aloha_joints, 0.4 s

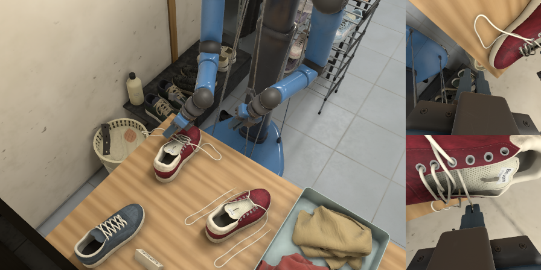R joints -28 7 97 -37 -88 -75, 538 -128 914, 48 -43 -76, 88 25 41, 2. L joints -10 -19 125 26 -87 47, 356 68 912, 22 -48 -85, 50 -69 52, 12. Torso joints 739. Base. Camera 1162 424 2039, -50 -31 -81, -55 84 2
[-0.171, -0.337, 2.188, 0.457, -1.518, 0.825, 0.13, -0.483, 0.116, 1.688, -0.653, -1.528, -1.302, 0.02, 0.739, 0.000, 0.000, 0.000]

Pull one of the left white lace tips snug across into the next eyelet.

[-0.171, -0.337, 2.188, 0.456, -1.518, 0.825, 0.13, -0.481, 0.115, 1.687, -0.654, -1.526, -1.302, 0.15, 0.739, 0.000, 0.000, 0.000]
